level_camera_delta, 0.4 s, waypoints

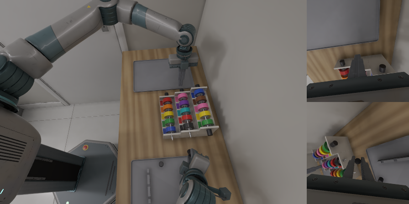R 138 654 103, 18 82 54, -40 56 -73, 21. L 122 657 472, 1 98 -21, 100 0 7, 0. Base. Camera 1556, -3 88 48, 100 3 0

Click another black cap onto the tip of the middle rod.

R508494518547511514479 L500500500 B500500500
